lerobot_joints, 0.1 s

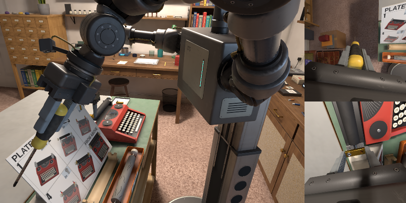R joints 97 30 -115 91 -68 6 81, 557 -254 951, 0 0 -100, -94 34 0, 51. L joints 141 38 -125 118 -71 -1 126, 565 321 1246, 56 15 -82, -48 -74 -47, 29. Torso joints 804. Base. Camera 437 704 1472, -19 -88 -44, -98 20 2
{"right_j1.pos": 96.8, "right_j2.pos": 29.6, "right_j3.pos": -114.6, "right_j4.pos": 91.1, "right_j5.pos": -68.5, "right_j6.pos": 5.6, "right_j7.pos": 81.4, "right_grip.pos": 47, "left_j1.pos": 141.2, "left_j2.pos": 37.6, "left_j3.pos": -124.8, "left_j4.pos": 118.4, "left_j5.pos": -70.9, "left_j6.pos": -1.4, "left_j7.pos": 125.5, "left_grip.pos": 26, "t1.pos": 804.1, "forward.pos": 0.0, "left.pos": 0.0, "turn_left.pos": 0.0}

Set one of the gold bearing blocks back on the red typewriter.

{"right_j1.pos": 96.1, "right_j2.pos": 29.4, "right_j3.pos": -114.7, "right_j4.pos": 90.6, "right_j5.pos": -68.0, "right_j6.pos": 5.2, "right_j7.pos": 81.1, "right_grip.pos": 38, "left_j1.pos": 141.3, "left_j2.pos": 37.7, "left_j3.pos": -124.8, "left_j4.pos": 118.5, "left_j5.pos": -70.9, "left_j6.pos": -1.4, "left_j7.pos": 125.5, "left_grip.pos": 0, "t1.pos": 804.1, "forward.pos": 0.0, "left.pos": 0.0, "turn_left.pos": 0.0}
